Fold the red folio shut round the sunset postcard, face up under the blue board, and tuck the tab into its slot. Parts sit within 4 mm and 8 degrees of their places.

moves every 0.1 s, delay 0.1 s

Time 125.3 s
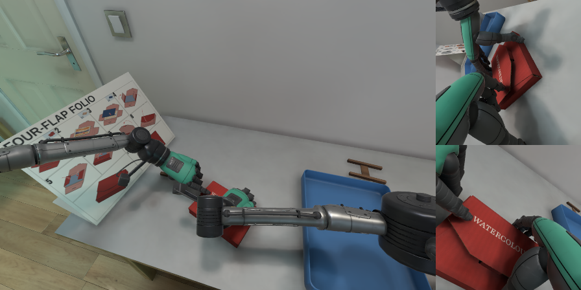C544 R509634316501600502558498582096t515480618i521616619m504615621r487614617l472606601e577575281 L479629339525593525415509552068t515509624i514396624m506457574r490460566l481466561e399550285 E504538

R501503501t501498498i500501498m500502498r500502498l500503498
Rt501494496i500505495m500507494r500504496l500507495
Rt499491494i500508494m500508494r500506495l500510491 L500503501
Rt496493494i501508494m500506495r500508494l500508493 Li501500500
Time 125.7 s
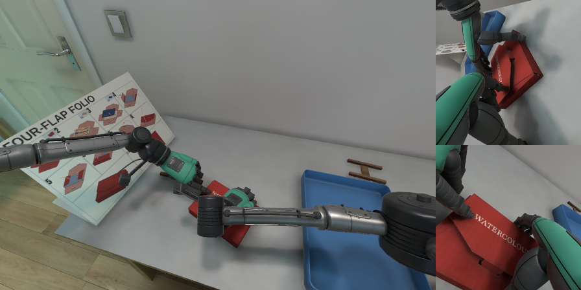C544 R509634316501600501558498582096t516475616i521620615m504619618r487618614l472611598e577575281 L479629340525593525415509552068t515509624i513396624m506457574r490460566l481466561e399550285 E504538

Rt498495494i500503498m500502498r500506496
Rt499499498i500499501r500502499l499504496
Rt501501501l499503497
hold
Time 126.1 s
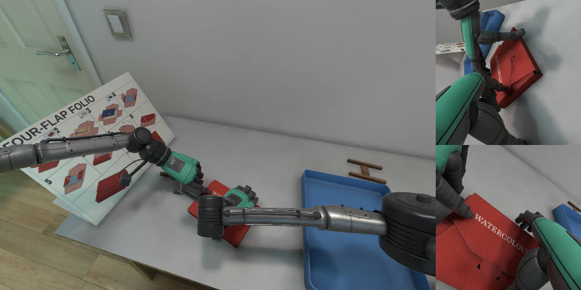C544 R509635316501600501558498582096t514467609i521626611m504624613r487625609l471618591e577575281 L479629340524594526415508552068t515509624i513397624m506457574r490460566l481466561e399550285 E504538

Rt501501502i500499501
L500499500
Rt501501501 L500498501
Rt501501501 L500497501i500499500
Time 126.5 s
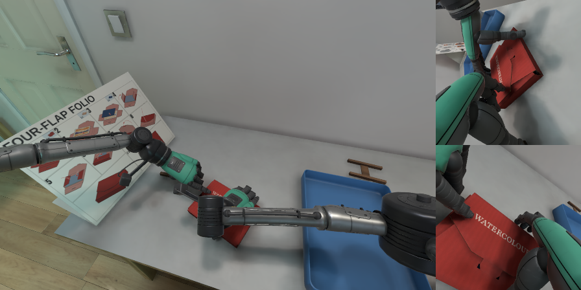C544 R509635316501600501558498582096t515469611i521624612m504624613r487625610l471620589e577575281 L479629340524594526415508552067t515509624i513398624m506457574r490460566l481466561e399550285 E504538

L500498501
Li500499500
hold
L501500500
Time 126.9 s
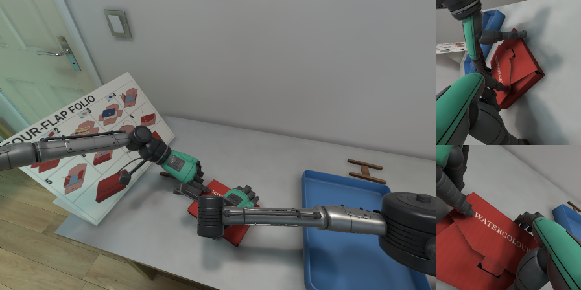C544 R509635316501600501558498582096t515470612i521624612m504624613r487625610l471620589e577575281 L479628340524594526415507552068t515509624i513396624m506457574r490460566l481466561e399550285 E504538

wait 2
R500500501 L500501500
R501500501 L500502500
R501500501 L501503501
R501500501 L501504501
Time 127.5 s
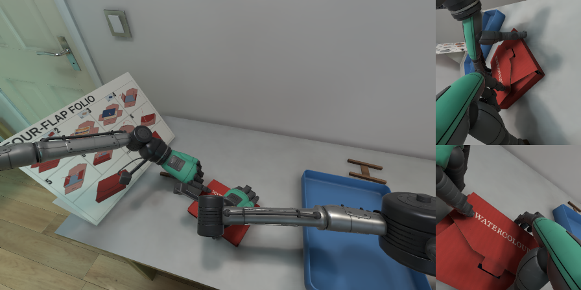C544 R509635317501600501558498582096t515469612i521624612m504624613r487625610l471620589e577575281 L479628340524594526415507552068t515509624i513397624m506457574r490460566l481466561e400550286 E504538

Rt499500500
hold
hold
L500501500
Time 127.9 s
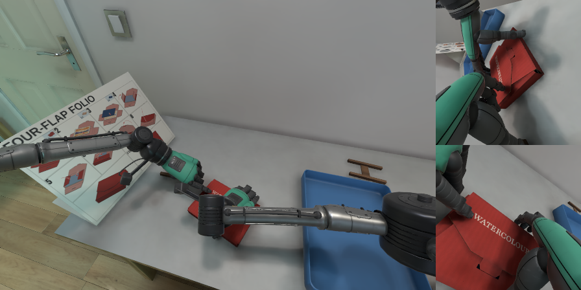C544 R509635317501600501558498582096t515469612i521624612m504624613r487625610l471620589e577575281 L479629340524594526415508552068t515509624i513397624m506457574r490460566l481466561e400550286 E504538

L500502500
hold
hold
hold
